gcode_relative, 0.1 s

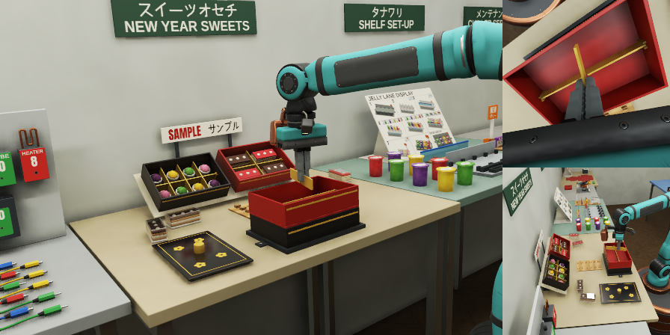R 395 283 984, 0 0 -100, -8 100 0, 2. Camera -618 602 1246, 96 -18 -22, -20 -98 -7

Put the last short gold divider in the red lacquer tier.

G91 G1 X0.0 Y0.0 Z0.0 A0.0 B0.0 C0.0 S0.2
